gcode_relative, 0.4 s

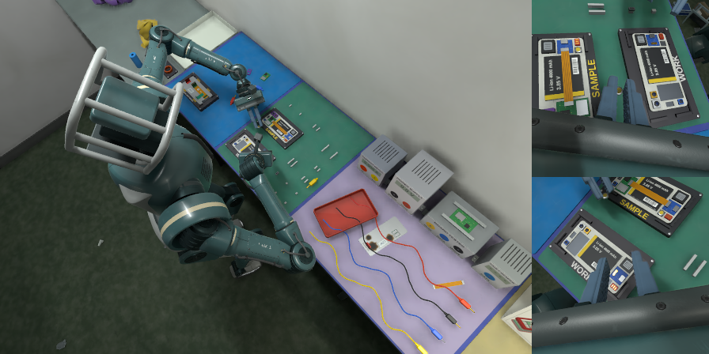R 318 24 90, 31 60 -74, 89 -46 0, 30. L 373 153 64, -9 -76 -65, -99 12 0, 10. Base. Camera 199 -543 1110, 8 41 -91, 88 -45 -12

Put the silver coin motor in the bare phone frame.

T1 G91 G1 X9.2 Y-23.1 Z0.7 A-2.5 B1.5 C-15.8 S29.8
T2 G91 G1 X-54.3 Y-70.3 Z-3.5 A0.0 B0.3 C-16.2 S6.8
